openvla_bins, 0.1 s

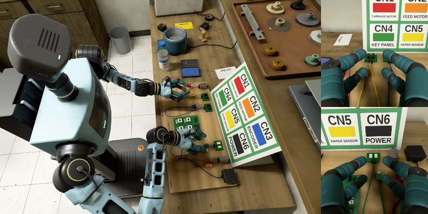R 178 150 789, 86 19 48, 10 86 -51, 26, tips 19 -21 131, 19 21 131, -19 21 131, -19 -21 131. L 126 -82 923, 97 3 23, 9 86 -51, 26, tips 19 21 131, 19 -21 131, -19 -21 131, -19 21 131. Base. Camera 879, -7 -51 -86

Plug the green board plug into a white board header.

128 133 132 130 140 121 59 128 128 128 128 128 128 128 128 128 128 128 128 128 128 128 128 128 128 59 128 128 128 128 128 128 128 128 128 128 128 128 128 128 128
